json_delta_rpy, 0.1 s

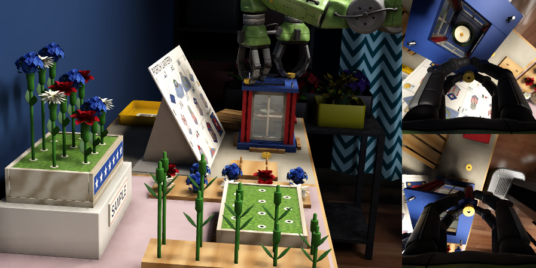R 507 -78 201, 2 -6 -100, -98 -21 0, 13, tips 18 -15 147, 18 15 147, -18 17 148, -18 -18 148. L 611 52 202, -6 -4 -100, -51 86 0, 0, tips 18 9 143, 18 -6 142, -18 -18 146, -18 17 146. Base. Camera 608 1901 537, 8 -96 -26, -100 -9 3

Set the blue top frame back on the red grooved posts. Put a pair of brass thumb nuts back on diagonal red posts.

{"right": {"position": {"x": -3.7, "y": 1.2, "z": 0.0}, "rotation": {"roll": -0.1, "pitch": -0.2, "yaw": -11.9}, "ring": {"ring_x": 0.0, "ring_y": 1.1, "ring_z": -0.1}}, "left": {"position": {"x": -0.7, "y": 3.7, "z": -0.2}, "rotation": {"roll": -0.1, "pitch": 0.1, "yaw": -12.3}}}
